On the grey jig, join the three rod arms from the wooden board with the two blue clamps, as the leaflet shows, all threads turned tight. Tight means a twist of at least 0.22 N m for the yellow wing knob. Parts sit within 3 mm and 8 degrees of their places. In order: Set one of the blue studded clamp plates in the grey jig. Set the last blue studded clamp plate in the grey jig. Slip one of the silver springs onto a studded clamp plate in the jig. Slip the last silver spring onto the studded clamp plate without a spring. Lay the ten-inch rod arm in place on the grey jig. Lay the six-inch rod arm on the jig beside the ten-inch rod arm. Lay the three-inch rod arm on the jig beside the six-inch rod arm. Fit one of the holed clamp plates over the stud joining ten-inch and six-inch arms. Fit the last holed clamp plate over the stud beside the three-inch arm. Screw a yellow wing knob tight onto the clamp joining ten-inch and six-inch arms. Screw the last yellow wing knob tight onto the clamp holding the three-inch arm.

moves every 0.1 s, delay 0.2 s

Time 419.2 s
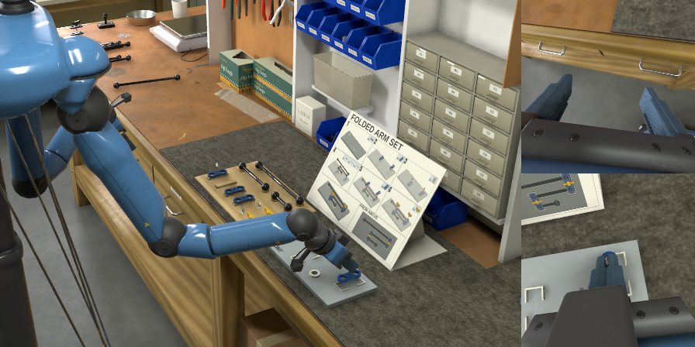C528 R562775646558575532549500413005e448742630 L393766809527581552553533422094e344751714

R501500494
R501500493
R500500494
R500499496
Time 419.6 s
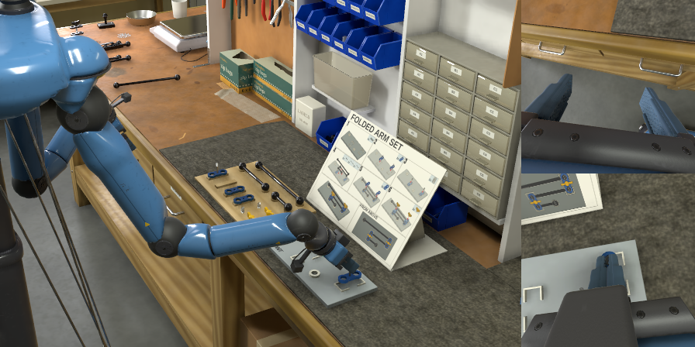C528 R562775645558575532549500413005e449742630 L393766809527581552553533422094e344751714

hold
hold
hold
R499502500502500497500
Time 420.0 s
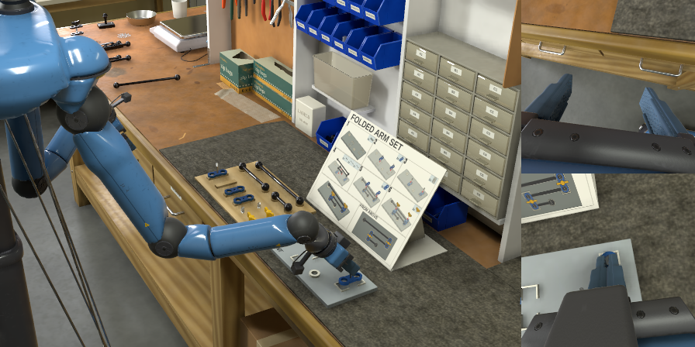C528 R562775644558575532549500413005e449741630 L393766809527581552553533422094e344751714

R499504500504500495500
R499504500503500495500
R498504500502500496500
R498503499
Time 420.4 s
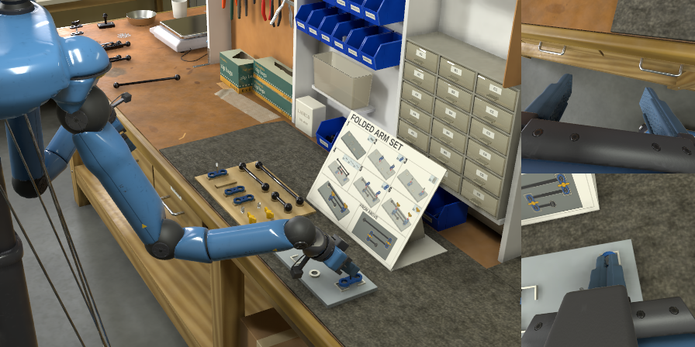C528 R562776644562571535549500413005e447742629 L393766809527581552553533422094e344751714

R498501499500500500500
R499501500498500503500
R500503500497500505500
R501503501497500505500
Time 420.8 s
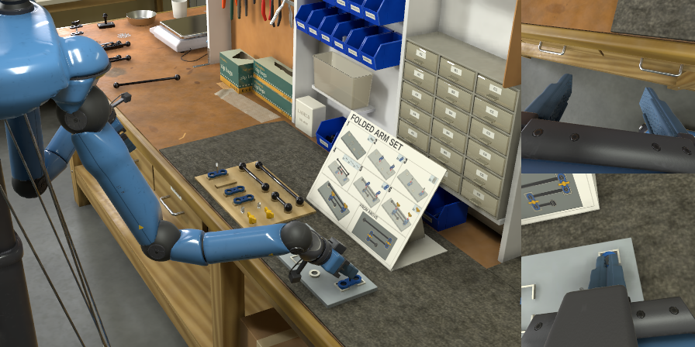C528 R561777643562570535549500413005e445743629 L393766809527581552553533422094e344751714

R501502501498500504500
R500501500
hold
hold
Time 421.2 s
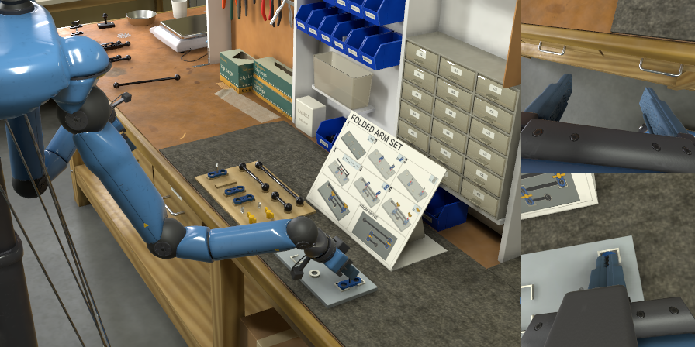C528 R562778644558574533549500413005e448742630 L393766809527581552553533422094e344751714

hold
R500500500500500500514
hold
hold
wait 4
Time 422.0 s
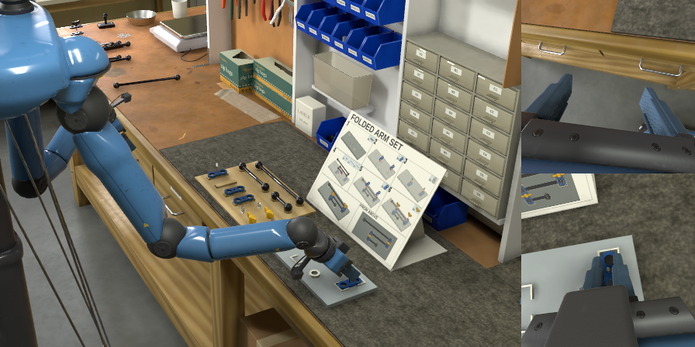C528 R562778644558574533549500413019e448742630 L393766809527581552553533422094e344751714

hold
R496495498
R493490496500500500506
R491485495
R489481496
R488482505
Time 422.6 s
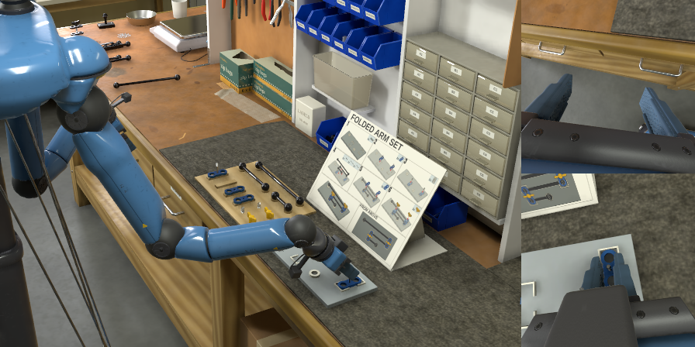C528 R560775643558574533549500413019e446743629 L393766809527581552553533422094e344751714

R487486517
R481491531
R476493540
R472496544500500501500
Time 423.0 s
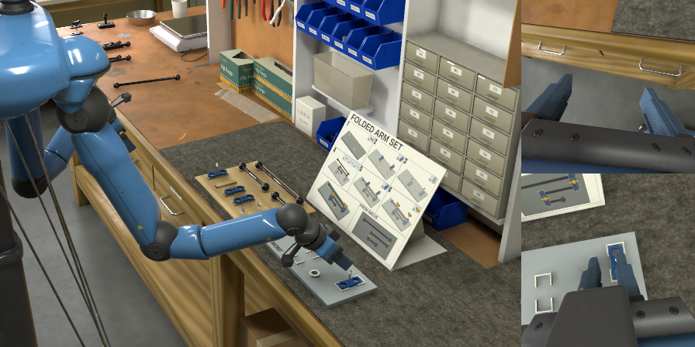C528 R554768647558574532549500413025e441745631 L393766809527581552553533422094e344751714

R471497545
R471499545
R472500545
R472500545
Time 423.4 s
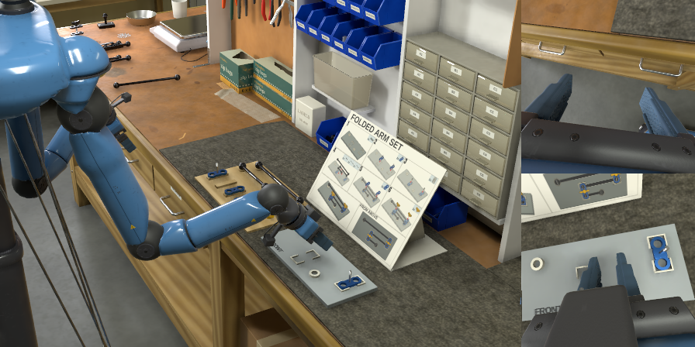C528 R542767667558575532549500413025e432748636 L393766809527581552553533422094e344751714

R472500545
R471500545
R471500545
R471499546
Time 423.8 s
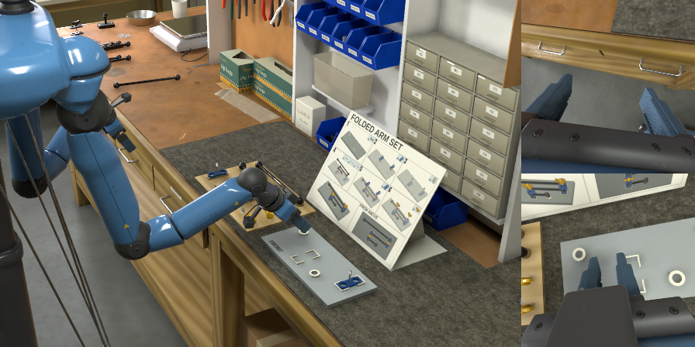C528 R529767687558575532548500413025e424749639 L393766809527581552553533422094e344751714

R471500545500500501500
R472500545
R472500545
R471500545
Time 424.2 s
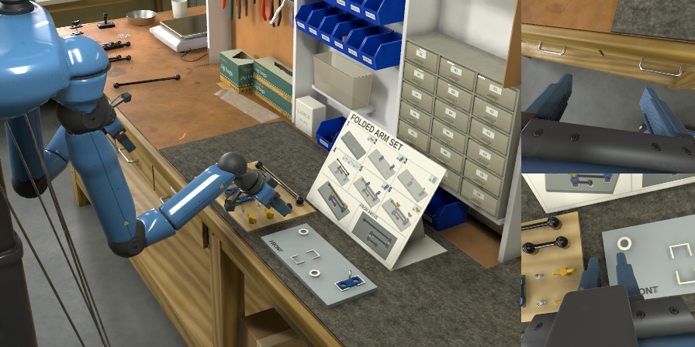C528 R518767704558575532548500412025e422750642 L393766809527581552553533422094e344751714

R471500546
R471500546
R472499545
R472499545
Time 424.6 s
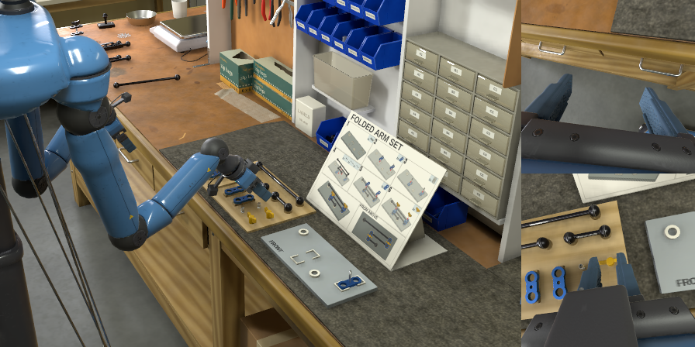C528 R503767727558575532548500412025e422748651 L393766809527581552553533422094e344751714

R471500545
R471500545
R471500545
R472500543499499501500
